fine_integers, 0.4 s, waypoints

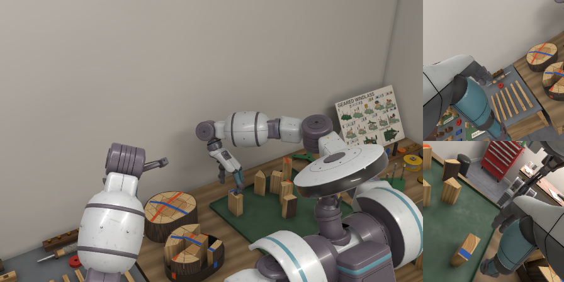R 749 -90 170, -2 0 -100, -98 -17 2, 77, tips 21 9 153, 30 107 155, 6 106 154. L 433 476 515, 0 0 -100, -100 0 0, 119, tips 21 14 152, 30 -130 154, 6 -130 154. Base. Camera -606 812 1368, 73 -44 -52, -52 -85 -1
74897,-9041,17003,23989,-20158,-228,7711,2133,900,15331,2991,10658,15482,604,10645,15441,43292,47622,51497,22200,-22207,-25,11900,2145,1365,15190,2991,-12963,15359,581,-13014,15448,0,0,0

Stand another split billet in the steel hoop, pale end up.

75975,-12272,16603,23903,-20202,-86,7739,2158,928,15330,2985,10681,15477,611,10641,15444,43306,47644,51549,22214,-22203,-5,11900,2144,1365,15190,2992,-12962,15359,583,-13013,15448,15,17,-1
